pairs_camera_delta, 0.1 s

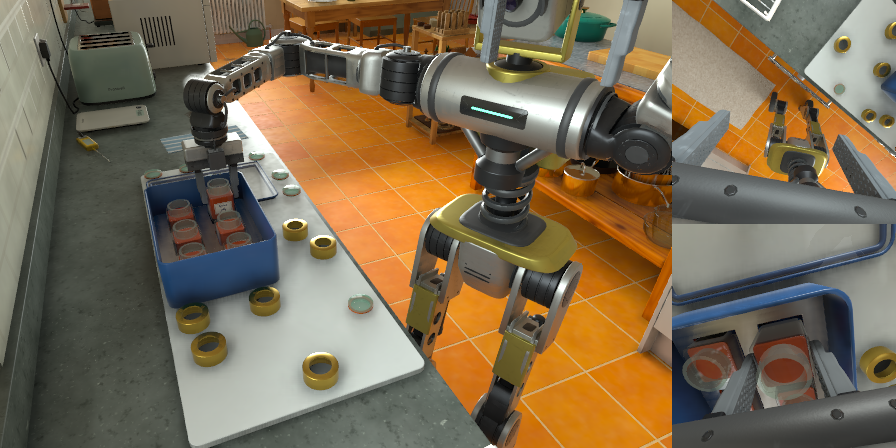R -244 -63 1051, 1 84 54, 92 -21 32, 53. L 206 -160 491, 1 84 55, -74 -36 56, 110. Base. Camera 615, -1 -84 -54

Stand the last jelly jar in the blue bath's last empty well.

R: position x=+0 y=+12 z=+8 grip=-10 | L: position x=+0 y=+0 z=+0
